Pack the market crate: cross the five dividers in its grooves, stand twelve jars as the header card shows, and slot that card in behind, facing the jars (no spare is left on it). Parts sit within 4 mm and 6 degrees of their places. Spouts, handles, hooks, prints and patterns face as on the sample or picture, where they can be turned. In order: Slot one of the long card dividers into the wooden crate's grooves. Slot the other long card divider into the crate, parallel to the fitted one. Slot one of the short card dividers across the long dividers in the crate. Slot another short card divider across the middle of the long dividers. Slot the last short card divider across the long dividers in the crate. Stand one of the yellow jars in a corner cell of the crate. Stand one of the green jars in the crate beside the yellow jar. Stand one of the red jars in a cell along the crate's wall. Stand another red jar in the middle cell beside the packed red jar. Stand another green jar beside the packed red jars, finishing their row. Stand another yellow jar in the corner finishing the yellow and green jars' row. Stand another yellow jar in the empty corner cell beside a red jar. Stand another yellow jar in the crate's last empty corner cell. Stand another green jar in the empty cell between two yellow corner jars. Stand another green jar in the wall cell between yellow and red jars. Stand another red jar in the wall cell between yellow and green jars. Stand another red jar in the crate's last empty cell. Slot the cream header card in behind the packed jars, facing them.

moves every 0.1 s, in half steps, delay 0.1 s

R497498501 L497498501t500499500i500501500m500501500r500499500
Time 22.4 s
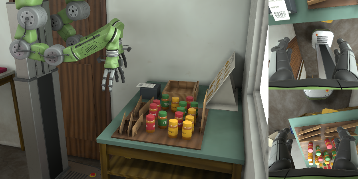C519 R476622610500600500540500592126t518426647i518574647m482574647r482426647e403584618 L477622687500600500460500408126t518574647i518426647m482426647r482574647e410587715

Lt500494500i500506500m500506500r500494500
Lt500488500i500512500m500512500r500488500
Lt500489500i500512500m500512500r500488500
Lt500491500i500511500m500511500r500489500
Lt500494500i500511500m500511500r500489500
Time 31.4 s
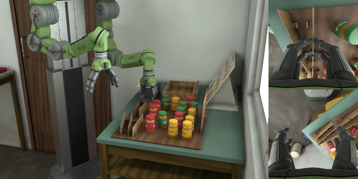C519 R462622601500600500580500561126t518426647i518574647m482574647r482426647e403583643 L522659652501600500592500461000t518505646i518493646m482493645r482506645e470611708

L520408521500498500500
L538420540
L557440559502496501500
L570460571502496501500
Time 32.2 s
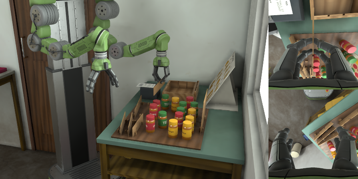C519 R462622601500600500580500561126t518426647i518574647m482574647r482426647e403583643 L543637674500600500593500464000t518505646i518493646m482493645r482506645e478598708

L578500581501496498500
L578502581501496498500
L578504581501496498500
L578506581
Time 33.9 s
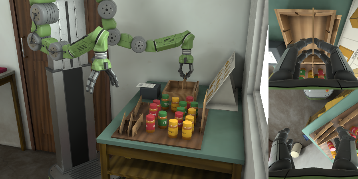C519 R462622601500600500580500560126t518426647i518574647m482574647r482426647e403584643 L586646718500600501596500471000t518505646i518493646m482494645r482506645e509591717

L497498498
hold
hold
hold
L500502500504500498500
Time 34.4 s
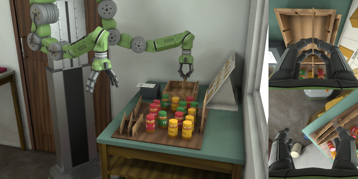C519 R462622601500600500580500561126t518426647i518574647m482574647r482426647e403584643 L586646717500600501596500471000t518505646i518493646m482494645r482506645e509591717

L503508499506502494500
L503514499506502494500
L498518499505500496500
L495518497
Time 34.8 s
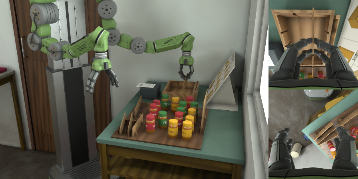C519 R462622601500600500580500561126t518426647i518574647m482574647r482426647e403584643 L587648717503600504595499470000t518505646i518493646m482494645r482506645e508593716

L494516494
L497518498496500499500
L498524503492500502500
L498520503493500503500
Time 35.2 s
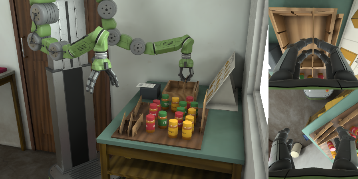C519 R462622601500600500580500561126t518426647i518574647m482574647r482426647e403584643 L586652717503600503596498471000t518505646i518493646m482493645r482506645e507594716

hold
L497498501498500499500
hold
hold
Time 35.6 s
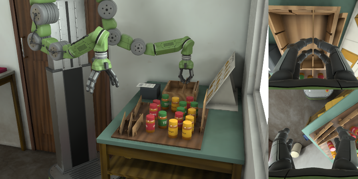C519 R462622601500600500580500561126t518426647i518574647m482574647r482426647e403584643 L586654717502600501596498471000t518505646i518493646m482493645r482506645e508595717

hold
hold
L499512502
L499528502
L497538501
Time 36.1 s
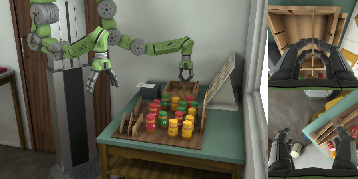C519 R462622601500600500580500560126t518426647i518574647m482574647r482426647e403584643 L586655717502600501596498471000t518505646i518493646m482493645r482506645e508595717

L497538501
L497530501
L497516501500500500500t500484491i500524487m500523487r500478488
Lt500494497i500509496m500508496r500492496
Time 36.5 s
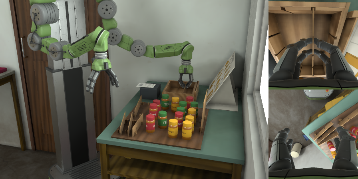C519 R462622601500600500580500561126t518426647i518574647m482574647r482426647e403584643 L586663717502600501596498471000t518505646i518493646m482493645r482506645e508597717

Lt500501500i500499500m500499500r500501500
Lt500501500i500499500m500499500r500501500
Lt500502500i500499500m500499500r500501500
Lt500502500i500498500m500498500r500502500
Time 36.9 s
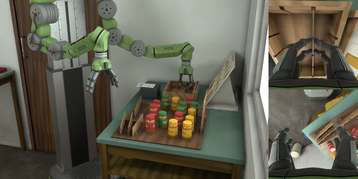C519 R462622601500600500580500560126t518426647i518574647m482574647r482426647e403584643 L586664717502600501596499471001t518508646i518491646m482491646r482508646e508597717

Lt500503500i500496500m500497500r500503500
Lm500497500r500503500
Lt500503500i500498500
L499494502i500499500m500498500r500502500
L499484502t500502500r500502500
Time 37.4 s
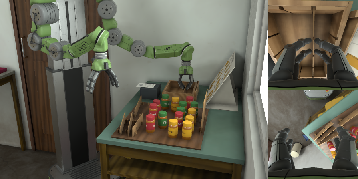C519 R462622601500600500580500561126t518426647i518574647m482574647r482426647e403584643 L586664717502600501596499471008t518511646i518487646m482488646r482511646e508597717

L497470501m500498501r500502501
L495450497t500501501i500499501
L496436488
L491436463t500501500
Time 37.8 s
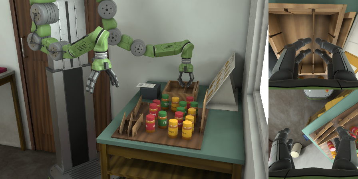C519 R462622601500600500580500561126t518426647i518574647m482574647r482426647e403584643 L586658717502600501596498471010t518513646i518487646m482486647r482514647e508596717

L483448436500498500500
L476462414
L469476402499496502500
L461484400499496502500
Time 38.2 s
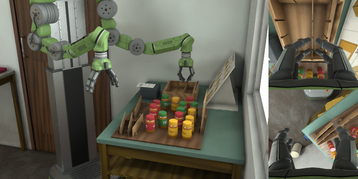C519 R462622601500600500580500560126t518426647i518574647m482574647r482426647e403584643 L584648705503600501596498472012t518514646i518486647m482486647r482514647e506594713

L453490401
L445494410499498502500
L440496421499496502500
L432498426
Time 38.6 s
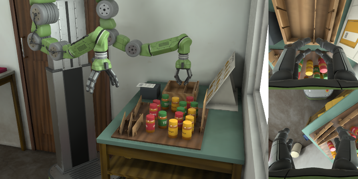C519 R462622601500600500580500560126t518426647i518574647m482574647r482426647e403584643 L575645685502600501596498474012t518514646i518486647m482486647r482514647e501595706

L423500427499498502500
L421500431499498502500
L421500438499496502500
L416498446
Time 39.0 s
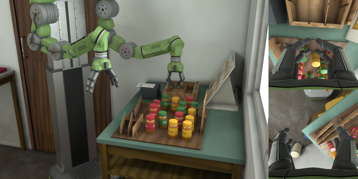C519 R462622601500600500580500560126t518426647i518574647m482574647r482426647e403584643 L561646669501600501597499476012t518514646i518486647m482486647r482514647e492598702

L405500456499496502500
L397502467
L392504478499498502500
L389504486499498502500
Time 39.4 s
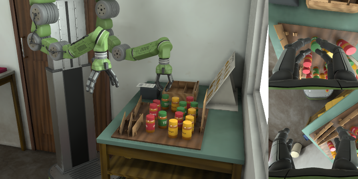C519 R462622601500600500580500561126t518426647i518574647m482574647r482426647e403584643 L542646659501600501598499478012t518514646i518486647m482486647r482514647e480601704

L389506493501496503500
L395510499
L401512504499498502500
L423512507499498502500
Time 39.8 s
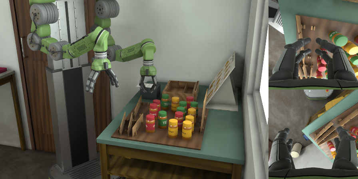C519 R462622601500600500580500561126t518426647i518574647m482574647r482426647e403584643 L517647657501600501598499480012t518514646i518486647m482486647r482514647e465605713

L450510507501496503500
L475504505
L492502502
hold
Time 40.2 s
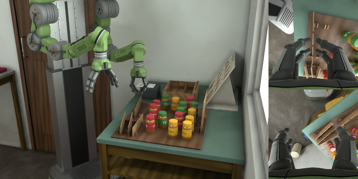C519 R462622601500600500580500561126t518426647i518574647m482574647r482426647e403584643 L508649658500600500598500482012t518514646i518486647m482486647r482514647e462605717

hold
hold
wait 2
L498498503
hold
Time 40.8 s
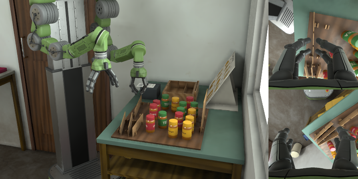C519 R462622601500600500580500561126t518426647i518574647m482574647r482426647e403584643 L508649658500600501598500482012t518514646i518486647m482486647r482514647e462605717

hold
hold
L499518502
L500538500
L500556500
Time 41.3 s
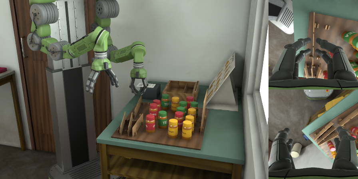C519 R462622601500600500580500561126t518426647i518574647m482574647r482426647e403584643 L508652658500600501598500482012t518514646i518486647m482486647r482514647e462606717

L500560500498500499500t500498501i500504500m500503500r500497500
L497548501t500496501i500506500m500506500r500494500
L496528502t500495500i500506500
L499512502t500494500i500506500m500506500r500494500
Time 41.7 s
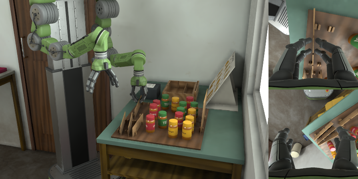C519 R462622601500600500580500561126t518426647i518574647m482574647r482426647e403584643 L508662658500600500598500482006t518511647i518490647m482489647r482511647e461610718

Lt500494500i500505500m500506500r500494500
Lt500496498i500507497m500506497r500494497
Lt500488493i500519489m500519490r500482490
Lt500481488i500530480m500529481r500471481
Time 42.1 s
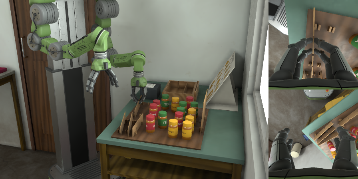C519 R462622601500600500580500561126t518426647i518574647m482574647r482426647e403584643 L508663658500600500598500482000t518508647i518493647m482493647r482508647e461611718

Lt500478487i500532479m500532479r500468479
Lm500531480
hold
hold
L497486501
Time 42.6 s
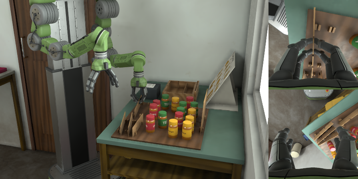C519 R462622601500600500580500560126t518426647i518574647m482574647r482426647e403584643 L508663658500600500598500482000t518507646i518494646m482494646r482507646e461611718

L499468502
L502440501
L508420498
L528416494
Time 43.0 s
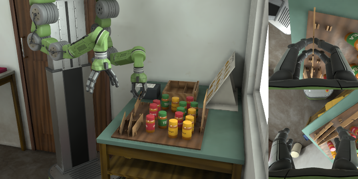C519 R462622601500600500580500561126t518426647i518574647m482574647r482426647e403584643 L509653658500600500598499482000t518507646i518494646m482494646r482507646e462607717

L552426491500502500500
L577442489
L593458490502502501500
L604472495
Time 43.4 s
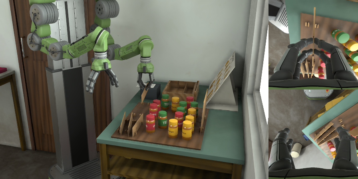C519 R462622601500600500580500561126t518426647i518574647m482574647r482426647e403584643 L521641656500600500598500481000t518507646i518494646m482494646r482507646e468602711

L605480501501504498500
L599488511
L589494518
L580498534499502497500
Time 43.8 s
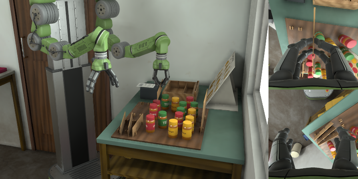C519 R462622601500600500580500560126t518426647i518574647m482574647r482426647e403584643 L544638657499600501598501479000t518507646i518494646m482494646r482507646e484596701

L580498549
L582498557499502497500
L584498558
L573498556500504500500
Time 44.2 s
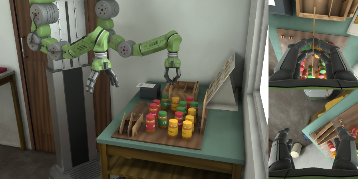C519 R462622601500600500580500561126t518426647i518574647m482574647r482426647e403584643 L562638668500600501598500478000t518507646i518494646m482494646r482507646e494594701

L558498558
L543500572499502497500
L534500590499502497500
L523502602
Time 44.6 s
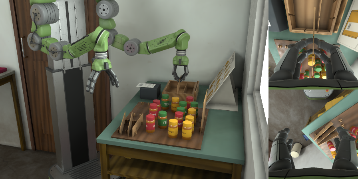C519 R463622601500600500580500561126t518426647i518574647m482574647r482426647e403584643 L572638683500600500597500476000t518507646i518494646m482494646r482507646e500592706

L514506608501502498500
L506512610
L500516608503504499500
L493522601
